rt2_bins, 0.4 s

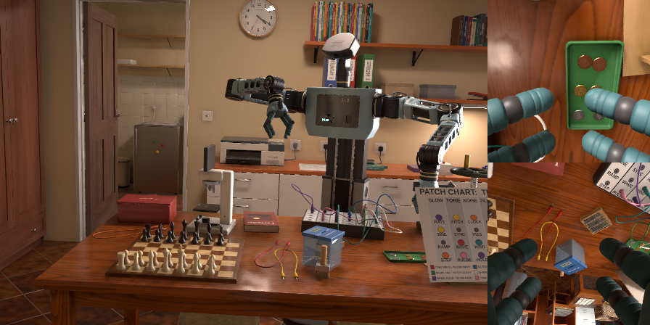R 441 -137 1147, 32 30 -90, -68 73 0, 48, tips 19 -32 131, 19 32 131, -19 32 131, -19 -32 131. L 485 444 901, -1 -1 -100, 90 45 -1, 20, tips 19 18 109, 19 -18 109, -19 -17 109, -19 18 109. Base. Camera 2223 615 1319, -88 -45 -15, -46 89 3

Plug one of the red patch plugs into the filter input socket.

0 128 128 128 128 128 128 145 128 128 128 128 128 128 128 128 128 128 128 128 128 127 95 128 128 128 210 128 128 128 128 128 128 128 128 128 128 128 128 128 128 128
